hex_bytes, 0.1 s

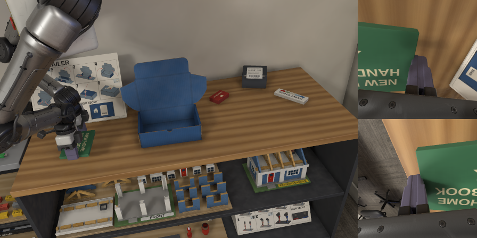R -462 746 870, 1 98 -20, -5 20 98, 0. L -471 745 1034, -1 98 20, -5 -20 98, 0. Base. Camera 824, -5 58 82, 100 9 0

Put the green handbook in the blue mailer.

71E7E97A07F37E1729FFF79880B79B7FC82072BFEE800800800
